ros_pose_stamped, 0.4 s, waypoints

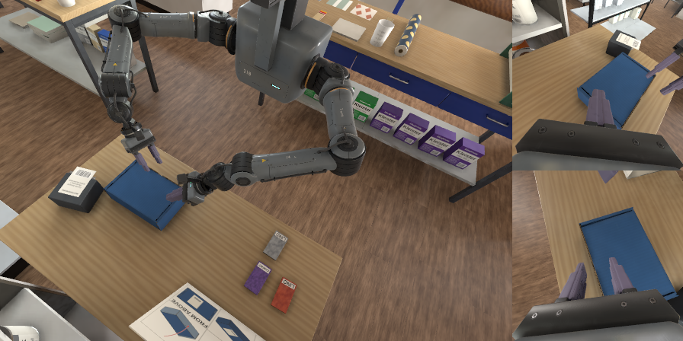R 573 -159 145, 16 56 -81, 99 -14 10, 43. L 642 3 173, 48 -63 -61, -79 -61 1, 0. Base. Camera 853 360 944, -51 -20 -84, -53 84 12
right_pose: {position: {x: 0.5725, y: -0.1587, z: 0.1452}, orientation: {x: -0.709, y: -0.636, z: -0.259, w: 0.161}}
right_gripper: {position: 0.0431}
left_pose: {position: {x: 0.6419, y: 0.0029, z: 0.1734}, orientation: {x: 0.806, y: -0.393, z: 0.396, w: 0.198}}
left_gripper: {position: 0.0000}
base: {forward: 0.0000, left: 0.0000, turn_left: 0.000}

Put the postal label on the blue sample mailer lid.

right_pose: {position: {x: 0.5502, y: -0.2165, z: 0.1686}, orientation: {x: -0.776, y: -0.474, z: -0.295, w: 0.294}}
right_gripper: {position: 0.0301}
left_pose: {position: {x: 0.6735, y: -0.0786, z: 0.1624}, orientation: {x: 0.717, y: -0.523, z: 0.372, w: 0.270}}
left_gripper: {position: 0.0001}
